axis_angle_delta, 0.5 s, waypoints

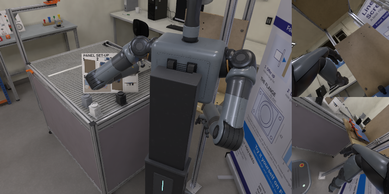R 199 -105 942, -1 -1 -100, 77 64 -1, 96, tips 17 -13 122, 29 106 123, 6 107 125, -18 107 121. L 495 319 1223, 76 -37 -53, -48 23 -85, 57, tips 17 -10 124, 27 -84 125, 6 -83 125, -13 -40 67. Base. Camera -827 -200 1854, 75 34 -57, 42 -91 0

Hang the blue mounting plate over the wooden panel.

right position: 0.0 0.0 0.0
left position: 13.5 -9.5 -8.7; rotation: 0.02 0.96 0.27 32.6; thumb: 0.0 0.0 0.0; index: 0.0 0.0 0.0; middle: 0.0 0.0 0.0; ring: 0.0 0.0 -0.1
base: 0.0 0.0 0.0
